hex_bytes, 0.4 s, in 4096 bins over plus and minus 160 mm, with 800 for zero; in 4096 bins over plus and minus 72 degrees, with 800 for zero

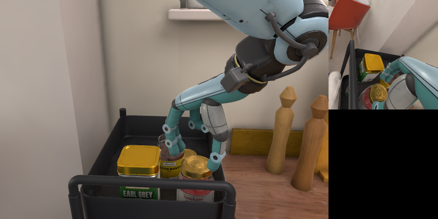R 56 255 408, -1 100 0, -73 -1 68, 60, tips 18 18 148, 28 95 149, 7 96 149, -12 47 78, -25 46 71. Camera 1069, 0 38 92, 100 0 0

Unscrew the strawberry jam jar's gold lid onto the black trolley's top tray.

7F37F98058008008007818008008008008008008007F2801800800800800800800
